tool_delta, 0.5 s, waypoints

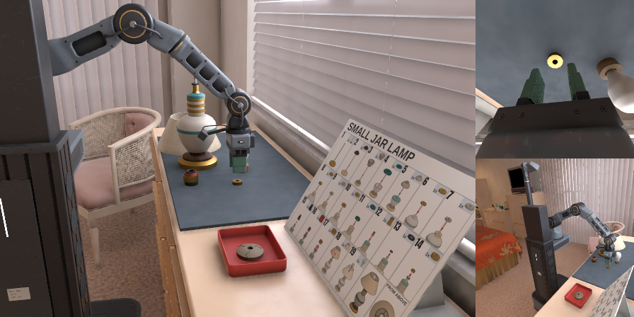R 1 431 1175, 0 100 0, -18 0 98, 41. Base. Camera 498, 0 33 94, 100 0 0

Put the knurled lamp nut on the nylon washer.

R500501545
